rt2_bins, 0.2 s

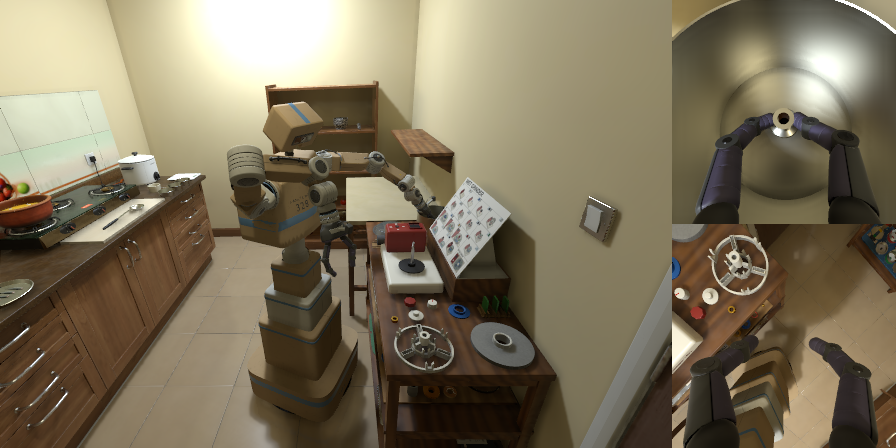R 399 -339 283, 31 -15 -94, -43 -90 0, 59, tips 0 -38 146, 0 38 147. L 555 608 46, 50 40 -77, 61 -79 -1, 16, tips 0 16 145, 0 -16 146. Base. Camera 732 -1087 822, -38 82 -43, 91 41 -4

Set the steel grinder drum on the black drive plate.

0 128 128 128 128 128 128 133 128 128 128 128 128 128 127 126 138 128 128 128 253 128 128 128 128 128 128 128 128 128
